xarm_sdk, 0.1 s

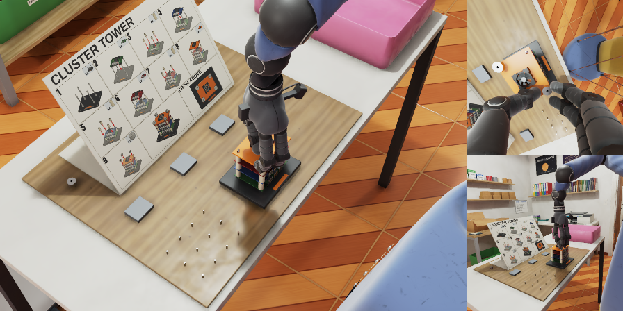R 509 -14 145, -1 1 -100, -98 20 1, 15, tips 0 -19 177, 15 19 179, -15 18 178. Camera -79 463 1088, 51 -35 -78, -57 -82 0
arm.set_servo_cartesian([509.2, -14.5, 145.2, 179.3, 0.2, -101.3])
arm.set_gripper_position(84)
arm.move_thumb(0.0, -19.3, 176.7)
arm.move_index(15.2, 18.5, 178.5)
arm.move_middle(-15.2, 18.1, 178.0)

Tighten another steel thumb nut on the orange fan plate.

arm.set_servo_cartesian([508.5, -13.4, 145.4, 179.3, 0.3, -77.0])
arm.set_gripper_position(85)
arm.move_thumb(0.0, -19.5, 176.8)
arm.move_index(15.2, 18.9, 178.5)
arm.move_middle(-15.2, 18.2, 178.0)
